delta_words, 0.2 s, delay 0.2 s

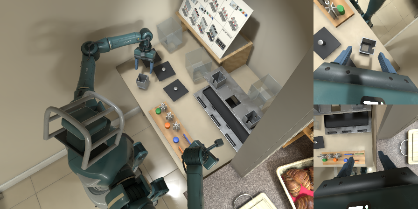R 103 1060 265, 33 90 27, 65 -1 -76, 72. L -208 1246 814, -18 87 -45, -94 -1 34, 78. Base. Camera 1392, -10 90 42, 99 11 0

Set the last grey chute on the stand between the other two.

R right 0 L left 8 down 17 away 3 tipnear 1 cw 2 B500500500
